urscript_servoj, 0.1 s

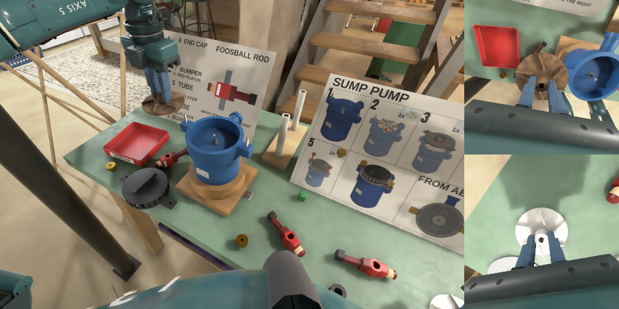R joints 92 97 -123 130 -111 67 -93, 258 -384 27, 0 1 -100, 76 65 0, 23. L joints 99 44 -89 79 -84 99 16, 534 269 245, -1 0 -100, -34 -94 1, 23. Torso joints 394. Base. Head 11 46. Camera 109 16 524, 68 14 -72, 20 -98 0
servoj([1.6082, 1.6897, -2.1428, 2.2740, -1.9338, 1.1734, -1.6170]) # right
rq_move(202) # right
servoj([1.7345, 0.7598, -1.5612, 1.3812, -1.4673, 1.7226, 0.2780]) # left
rq_move(202) # left
set_torso([0.394])
set_base([0.000, 0.000, 0.0000])
set_head([0.1998, 0.7982])

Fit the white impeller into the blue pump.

rq_move(255) # right
servoj([1.6950, 0.8052, -1.5731, 1.3042, -1.5069, 1.6878, 0.1506]) # left
rq_move(254) # left
